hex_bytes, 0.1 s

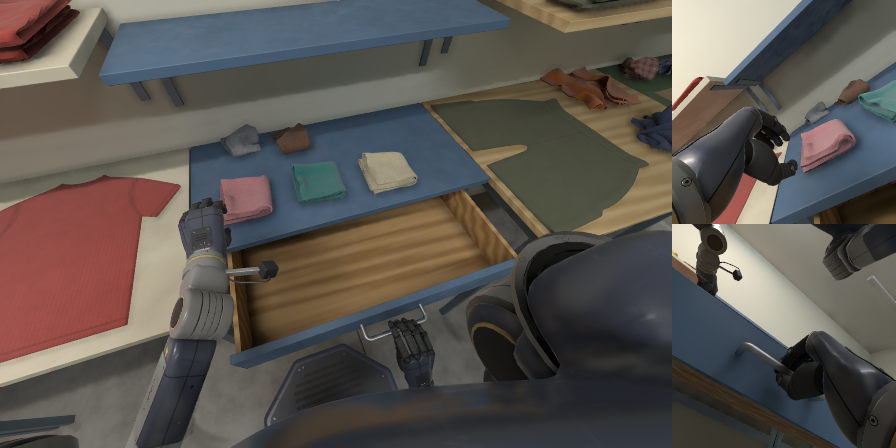R 142 643 132, -33 2 94, -3 -100 1, 0, tips 15 43 122, 21 53 125, 4 49 123, -12 53 120, -29 59 110. L -247 450 309, -21 74 64, 22 67 -71, 30, tips 15 -24 124, 21 -70 125, 4 -69 125, -12 -70 121, -27 -71 109. Base. Head -18 56. Camera 1351, 0 83 56, 100 0 0

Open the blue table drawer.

7FF80C7FA85B7FE7DFFFF8037E67FF8098128037FF81D8017FF80F803810804802800800800800800800AF6800800800800800800800800800800800800800800800800800800800800
